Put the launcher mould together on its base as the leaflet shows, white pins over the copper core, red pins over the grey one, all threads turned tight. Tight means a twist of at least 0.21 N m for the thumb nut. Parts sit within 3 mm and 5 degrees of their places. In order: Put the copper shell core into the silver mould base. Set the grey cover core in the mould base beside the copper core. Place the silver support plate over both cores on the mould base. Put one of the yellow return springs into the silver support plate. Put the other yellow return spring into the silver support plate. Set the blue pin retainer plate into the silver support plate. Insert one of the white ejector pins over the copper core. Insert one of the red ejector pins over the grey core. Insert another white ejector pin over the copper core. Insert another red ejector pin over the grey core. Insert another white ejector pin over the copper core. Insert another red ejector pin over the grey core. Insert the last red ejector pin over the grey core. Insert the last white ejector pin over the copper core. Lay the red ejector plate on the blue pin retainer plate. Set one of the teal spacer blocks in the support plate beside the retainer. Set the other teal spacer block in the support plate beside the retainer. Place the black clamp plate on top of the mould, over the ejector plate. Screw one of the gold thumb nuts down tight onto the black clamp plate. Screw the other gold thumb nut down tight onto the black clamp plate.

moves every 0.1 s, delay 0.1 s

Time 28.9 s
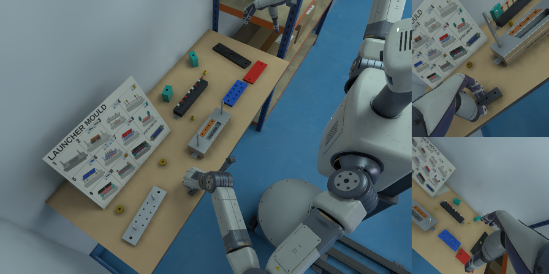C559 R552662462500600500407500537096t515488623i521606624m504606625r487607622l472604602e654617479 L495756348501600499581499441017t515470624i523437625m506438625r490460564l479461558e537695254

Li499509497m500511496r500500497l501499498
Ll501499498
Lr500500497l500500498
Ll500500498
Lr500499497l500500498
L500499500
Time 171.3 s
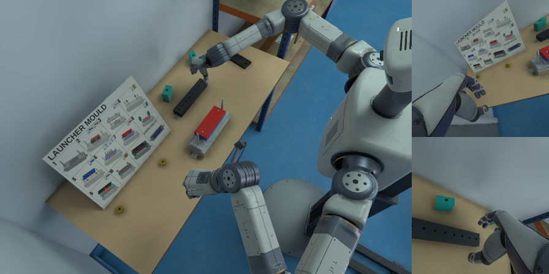C559 R495732469501600501438500578070t515504625i524589626m506589626r490540566l478539560e586666481 L500700323501600500596499472022t514472625i524435625m506434626r490460566l478461560e550672239

R489507555500509501500
R490508555500509501500
R490508555500508500500e490508492
R490508554500508500500e487510488
R490506550500508501500e481510484
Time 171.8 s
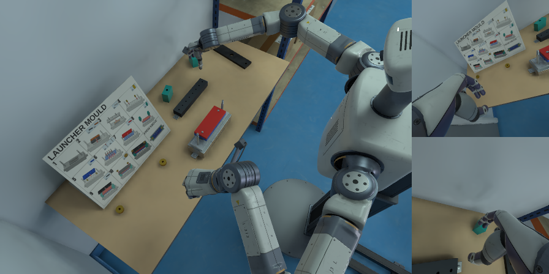C559 R490737500501600500452501587070t515504625i524589626m506589626r490540566l478539560e583672479 L500700323501600500596499472022t514472625i524435625m506434626r490460566l478461560e550672239

R492506541500507501500
R494504528500505501500
R497503515
R498500506
hold
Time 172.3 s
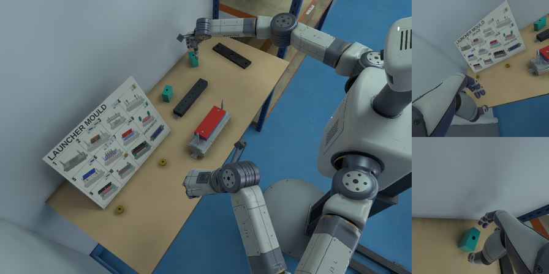C559 R487739515500600499459501591070t515504625i524589626m506589626r490540566l478539560e577676472 L500700323501600500596499472022t514472625i524435625m506434626r490460566l478461560e550672239

hold
hold
R499505500
R499511500
R500518500
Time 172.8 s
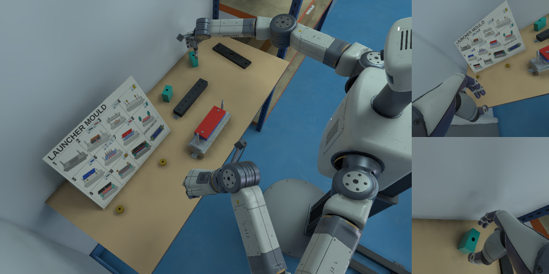C559 R486740516500600500459500591070t515504625i524589626m506589626r490540566l478539560e576676472 L500700322501600500596499472022t514472625i524435625m506434626r490460566l478461560e550671239

R500520501
R500517500
R500511500501500500500
R500505500
hold
